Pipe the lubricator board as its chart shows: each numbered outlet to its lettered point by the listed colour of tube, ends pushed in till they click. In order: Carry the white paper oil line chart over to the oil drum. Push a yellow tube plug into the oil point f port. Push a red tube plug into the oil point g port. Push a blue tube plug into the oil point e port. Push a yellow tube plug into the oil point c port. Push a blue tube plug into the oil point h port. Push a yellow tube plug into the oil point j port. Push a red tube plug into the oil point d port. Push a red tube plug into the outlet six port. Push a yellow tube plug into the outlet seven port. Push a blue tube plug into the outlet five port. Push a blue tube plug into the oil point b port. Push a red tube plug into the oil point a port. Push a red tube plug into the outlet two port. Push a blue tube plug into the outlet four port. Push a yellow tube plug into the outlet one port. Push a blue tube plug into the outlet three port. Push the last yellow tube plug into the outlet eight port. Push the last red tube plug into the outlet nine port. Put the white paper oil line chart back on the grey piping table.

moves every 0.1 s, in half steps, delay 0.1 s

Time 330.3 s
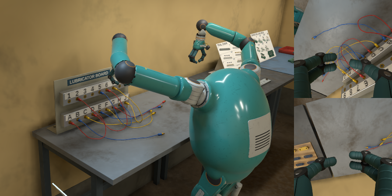C521 R589641773497600504422500437025t500479629i512520630m488520630e660609762 L480647661506599513401504514024t500521629i512480631m488480630e486606582

L592566509500550494500
L585576507499544496500
L579584507499542496500
L573586507500538494500e485510531
L568590507500534497500
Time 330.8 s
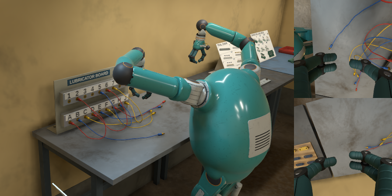C521 R589641773497600504422500437025t500479629i512520630m488520630e660609762 L507668663514599507420508559024t500521629i512480631m488480630e483609588

L564592505500534497500
L564596505500532497500
L561596505500532497500
L554598504500528497500
L544594505501522499500e488550562
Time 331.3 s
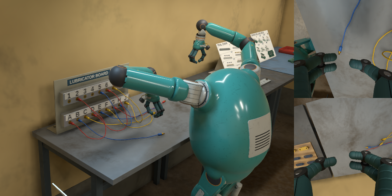C521 R589641773497600504422500437025t500479629i512520630m488520630e660608762 L524694665518598501442510581024t500521629i512480631m488480630e477620604

L527560502500514500500
L508518500
hold
hold
L504530499500510500500
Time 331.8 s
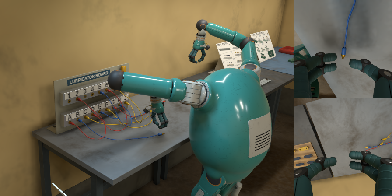C521 R589641773497600504422500437025t500479629i512520630m488520630e660608762 L529705665518598499449510585024t500521629i512480631m488480630e476624609

L508560500500518500500
L506558500500514500500
L500538500
L500524500
L500516500
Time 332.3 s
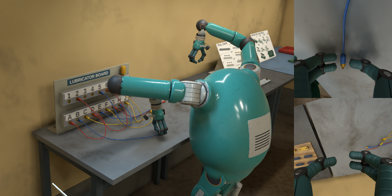C521 R589641773497600504422500437025t500479629i512520630m488520630e660608762 L530716665517598497457510590024t500521629i512480631m488480630e476632614

L500508500
hold
Lt500501501
Lt500501502
L500504497
L500506497
L500508497t500502502
Lt500502503
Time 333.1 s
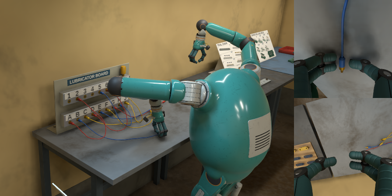C521 R589642773497600504422500437025t500479629i512520630m488520630e660608762 L530718666517599498457509590023t500520628i512480630m488480630e476633614

L500508497
hold
Lt500503504
Lt500499503i500504500m500504500
L503508497t500497502i500505500m500505500
hold
L504508496t500498501i500505500m500505500
Lm500505500
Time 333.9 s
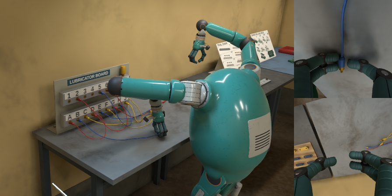C521 R589642773497600504422500437025t500479629i512520630m488520630e660608762 L530718666517599498457509590014t500516628i512485630m488485630e476633614

Lt500499502i500504501m500505500
Lt500498502i500504501m500505500
Lt500503502i500504501m500499500
Lt500499500i500501500m500503499
Lt500491496i500506497m500508495
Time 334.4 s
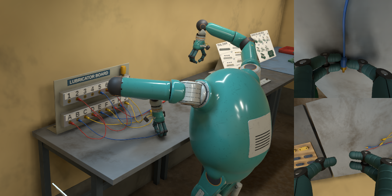C521 R589641773497600504422500437025t500479629i512520630m488520630e660608762 L530718665517599498457509590010t500515628i512489630m488489631e476633614

Lt500484491i500511493m500514491
Lt500484490i500513492m500514491
Lt500484490i500514493m500515492
Lt500484490
hold
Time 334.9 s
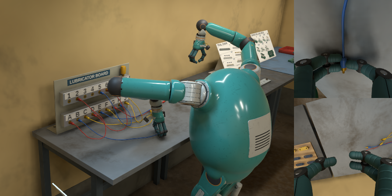C521 R589641773497600504422500437025t500479629i512520630m488520630e660608762 L530718666517599498457509590006t500513627i512490629m488491629e476633614

hold
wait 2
L496478499499496499500
L492448500499490499500
L480418505500476503500i500512493m500513493
L469402508499464504500t500488493i500510495m500510495e508432462
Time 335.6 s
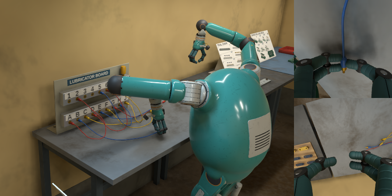C521 R589641773497600504422500437025t500479629i512520630m488520630e660608762 L529710666517598499452510587005t500513628i512490629m488491630e476626610

L459394509497454506500t500488492
L453398509496446507500t500486490i500512493m500512493
L446400508497442506500t500484489i500513492m500513492
L441404505499442504500t500483488i500514492m500514492
L435408496499444504500t500482487i500515491m500516491
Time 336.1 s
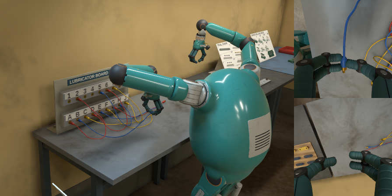C521 R589641773497600504422500437025t500479629i512520630m488520630e660609762 L516682668512599505416507554005t500513628i512490629m488491630e480612597

L429412490500444503500
L425420486503446503500
L420426480504446501500
L413432479506446503500t500483488i500514492m500514492
L407442482506446503500t500484489i500512493m500513493
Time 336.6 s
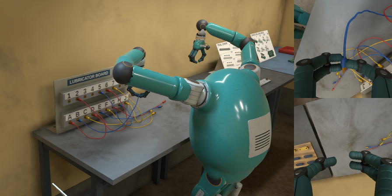C521 R589641773497600504422500437025t500479629i512520630m488520630e660609762 L495659664506599512400505505005t500513628i512491629m488491630e486607582

L403460491506442506500i500513493e510492485
L398480504503440506500
L398506521500442506500
L402534537499444504500t500482488i500514492m500515492
L407550545497448506500t500481486i500515491m500515491
